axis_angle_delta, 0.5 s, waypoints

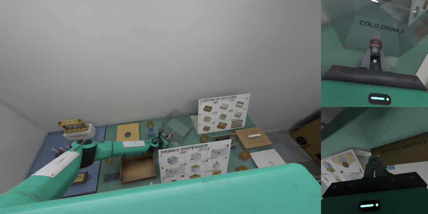R 206 47 61, 77 -32 -55, 38 93 -1, 5. L 539 -127 49, 51 -64 -57, -77 -64 3, 20. Base. Camera 130 -9 898, 64 -9 -76, -13 -99 0

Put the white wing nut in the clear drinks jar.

right position: 1.5 -8.3 16.2; rotation: 0.25 -0.85 0.46 30.7; gripper: 0.0
left position: 0.0 -0.1 0.0; gripper: 0.0
base: 0.0 0.0 0.0
